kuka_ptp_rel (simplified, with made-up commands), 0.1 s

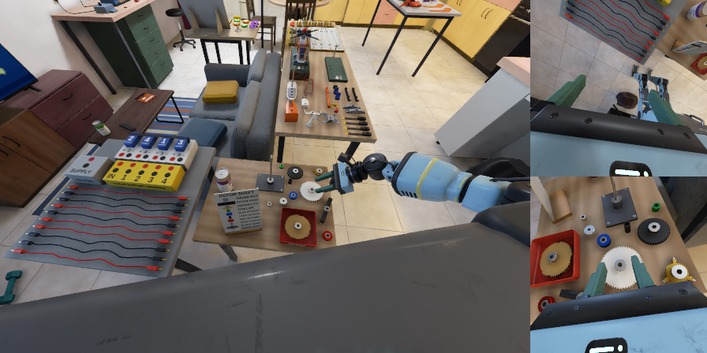R joints 73 57 -83 79 -48 40 -88, 506 -283 56, 21 71 -67, 96 -29 -1, 44. L joints 43 118 7 117 126 -100 27, 309 430 510, 0 0 -100, 0 -100 0, 110. Torso joints 432. Base. Head -9 55. Camera 171 -12 652, 56 -9 -82, -16 -99 0

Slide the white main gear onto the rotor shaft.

R: PTP_REL {A1 -0.45, A2 -0.80, A3 0.07, A4 -0.76, A5 0.01, A6 -0.28, A7 -0.38}
L: PTP_REL {A1 0.05, A2 0.00, A3 -0.01, A4 0.03, A5 0.01, A6 -0.02, A7 0.02}
